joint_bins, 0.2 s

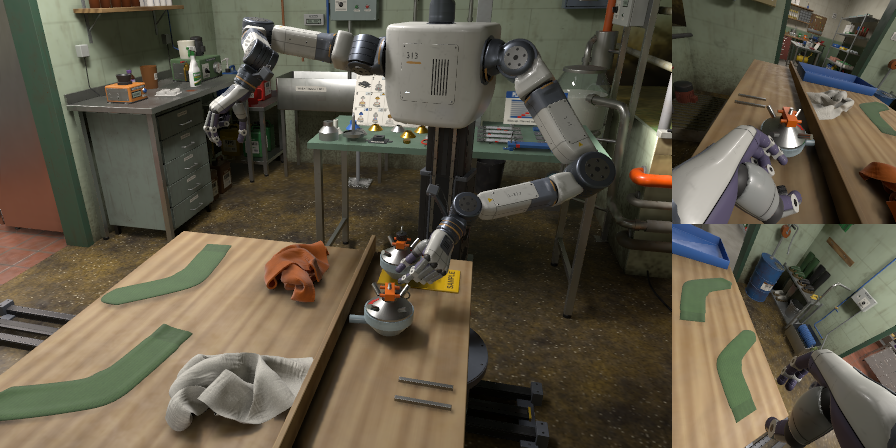R joints 123 71 -124 118 -119 77 -96, 522 -386 328, 0 -1 -100, 82 -57 0, 43, tips 15 18 125, 23 76 125, 7 76 125, -10 40 66, -22 40 59. L joints 18 42 -55 105 -13 -40 127, 538 118 72, 38 -66 -64, -87 -50 0, 23, tips 15 -21 124, 15 -73 125, 6 -44 74, -10 -40 65, -22 -39 59. Torso joints 798. Base. Camera 1494 517 662, -78 -47 -41, -51 86 -2

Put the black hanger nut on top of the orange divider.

128 128 128 128 128 128 128 113 128 128 128 128 128 128 128 128 128 128 128 128 128 128 128 125 125 129 119 123 137 129 47 128 128 128 128 129 128 128 128 128 128 128 128 128 128 128 128 128 128 128
